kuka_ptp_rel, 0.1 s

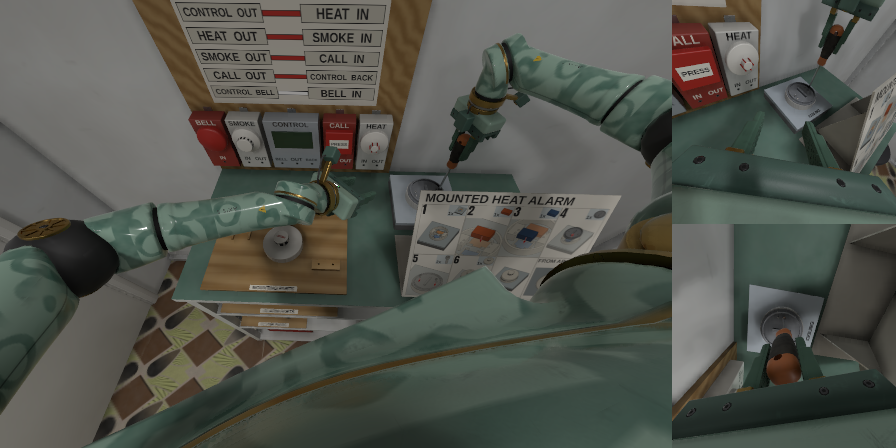R joints 64 71 -68 80 -129 101 68, 437 -518 1074, -1 0 -100, -100 2 1, 33. L joints 71 0 -102 83 32 -27 -121, 426 -230 1065, 32 -81 -50, -93 -36 0, 54. Torso joints 488. Base. Camera 91 -27 1512, 50 -21 -84, -38 -92 0

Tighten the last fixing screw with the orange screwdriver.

R: PTP_REL {A1 0.91, A2 -0.02, A3 -1.21, A4 -0.19, A5 0.46, A6 -0.37, A7 -12.62}
R: GRIP(22.8)
L: PTP_REL {A1 0.02, A2 -0.03, A3 -0.03, A4 -0.08, A5 0.03, A6 0.06, A7 -0.02}
